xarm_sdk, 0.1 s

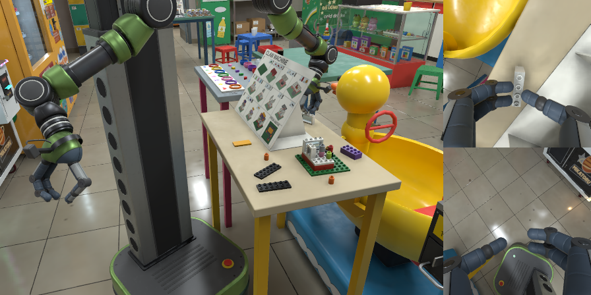R 188 -380 120, 25 -35 -91, -86 -51 -4, 30, tips 0 -24 130, 12 23 131, -12 23 131. L 166 584 42, 0 0 -100, -3 -100 0, 11, tips 0 15 129, 12 -14 131, -12 -13 130. Base. Camera 861 -494 542, -67 58 -46, 67 74 -3
right.set_servo_cartesian([188.4, -380.5, 120.1, -177.6, -24.9, -60.4])
right.set_gripper_position(199)
right.move_thumb(0.0, -23.6, 129.8)
right.move_index(11.5, 23.2, 131.0)
right.move_middle(-11.5, 22.9, 131.0)
left.set_servo_cartesian([166.1, 584.4, 42.0, -179.9, 0.0, -1.6])
left.set_gripper_position(75)
left.move_thumb(0.0, 14.6, 129.2)
left.move_index(11.5, -13.7, 130.8)
left.move_middle(-11.5, -13.4, 130.1)
base.move(0.0, 0.0, 0.0)

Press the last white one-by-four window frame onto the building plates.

right.set_servo_cartesian([188.4, -380.7, 120.0, -177.6, -24.9, -60.4])
right.set_gripper_position(203)
right.move_thumb(0.0, -23.7, 129.8)
right.move_index(11.5, 23.3, 130.9)
right.move_middle(-11.5, 23.3, 131.3)
left.set_servo_cartesian([166.0, 584.1, 41.9, -180.0, 0.0, -1.6])
left.set_gripper_position(40)
left.move_thumb(0.0, 11.2, 128.2)
left.move_index(11.5, -10.3, 129.7)
left.move_middle(-11.5, -10.4, 129.1)
